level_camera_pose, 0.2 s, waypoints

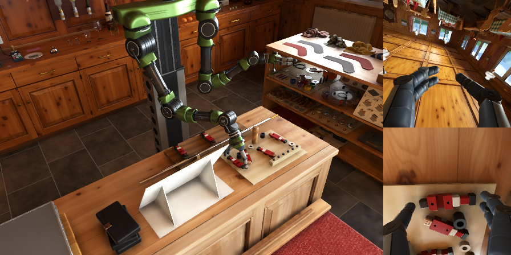R 174 1062 1182, 0 100 0, -62 0 78, 125, tips 0 -71 146, 12 70 146, -12 71 147. L 544 725 1637, 71 -13 -69, 70 21 68, 31, tips 0 25 146, 12 -24 147, -12 -24 147. Base. Camera 1967, -3 58 81, 100 6 0
R543766546500600500438500578125t500500500i500500500m500500500 L636681659571487431570521568031t500500500i500500500m500500500 B500500500

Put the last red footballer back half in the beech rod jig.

R543767546500600500438500579123t500502500i500498500m500498500
